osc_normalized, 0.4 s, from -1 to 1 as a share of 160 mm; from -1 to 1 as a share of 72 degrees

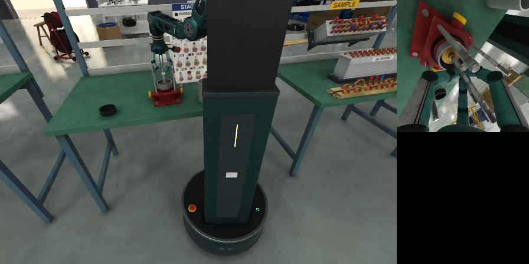R 313 342 944, -51 -11 -85, -83 -20 52, 13, tips 0 -15 151, 14 8 151, -12 7 151. Base. Camera -720 102 1328, 79 5 -62, 3 -100 -3

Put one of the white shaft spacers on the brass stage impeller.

[0.002, -0.001, -0.199, -0.002, 0.014, 0.000, 0.88, 0.000, -0.011, 0.006, 0.013, 0.011, 0.008, -0.018, 0.010, 0.010, 0.000, 0.000, 0.000]
